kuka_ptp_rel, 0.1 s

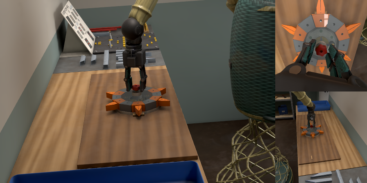R joints 152 -13 32 112 -8 -38 142, 587 122 101, 1 1 -100, -98 20 0, 43. Torso joints 555. Camera 440 1735 704, 8 -93 -36, -100 -6 -6

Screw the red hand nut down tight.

PTP_REL {A1 -0.24, A2 0.37, A3 0.25, A4 0.03, A5 -0.78, A6 -0.04, A7 -1.36}
GRIP(42.6)
